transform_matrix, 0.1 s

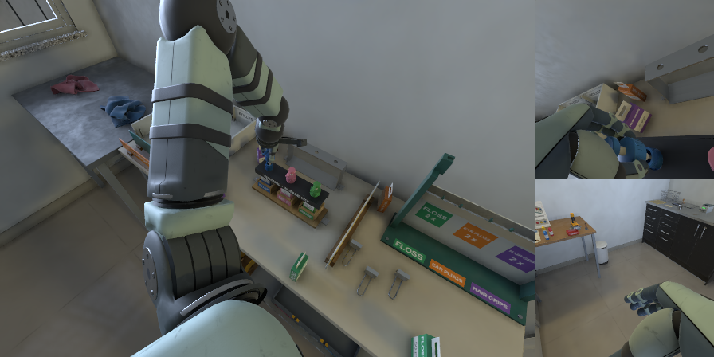R 469 -371 1325, 63 -26 -73, -57 -79 -21, 81, tips 13 -10 103, 18 89 104, 3 90 105, -11 90 102. L 388 520 982, -2 -5 -100, -46 -89 5, 24, tips 12 -21 104, 18 -57 105, 3 -58 105, -10 -52 102. Base. Head 58 50. Camera 95 67 1516, 34 54 -77, 85 -53 0
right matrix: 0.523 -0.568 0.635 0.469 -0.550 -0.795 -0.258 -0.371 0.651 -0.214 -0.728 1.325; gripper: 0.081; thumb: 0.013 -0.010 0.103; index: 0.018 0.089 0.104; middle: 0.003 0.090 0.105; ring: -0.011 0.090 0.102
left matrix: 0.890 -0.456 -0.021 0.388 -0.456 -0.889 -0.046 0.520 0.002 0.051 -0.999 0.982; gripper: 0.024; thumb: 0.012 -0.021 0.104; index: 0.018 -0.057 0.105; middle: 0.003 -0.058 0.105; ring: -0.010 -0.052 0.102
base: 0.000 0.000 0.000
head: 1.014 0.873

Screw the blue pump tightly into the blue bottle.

right matrix: 0.522 -0.568 0.636 0.468 -0.550 -0.794 -0.258 -0.372 0.651 -0.215 -0.728 1.325
left matrix: 0.890 -0.455 -0.030 0.388 -0.456 -0.889 -0.043 0.519 -0.007 0.051 -0.999 0.981; gripper: 0.009; thumb: 0.013 -0.035 0.101; index: 0.017 -0.049 0.103; middle: 0.004 -0.052 0.104
